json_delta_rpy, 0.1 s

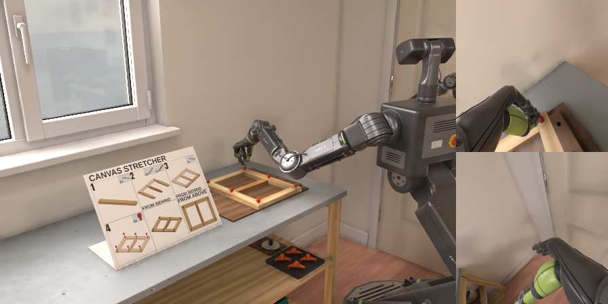R 420 -353 288, 35 71 -61, 80 -57 -21, 96, tips 15 -12 123, 21 106 124, 4 106 125, -13 107 122, -28 104 102. L 649 401 66, 6 2 -100, -96 -29 -7, 0, tips 14 -40 124, 23 -47 125, 6 -49 125, -10 -42 60, -22 -40 55. Base. Camera -1043 1278 712, 86 -41 -30, -43 -90 -2

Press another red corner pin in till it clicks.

{"left": {"position": {"x": -0.1, "y": -0.2, "z": -4.0}}}
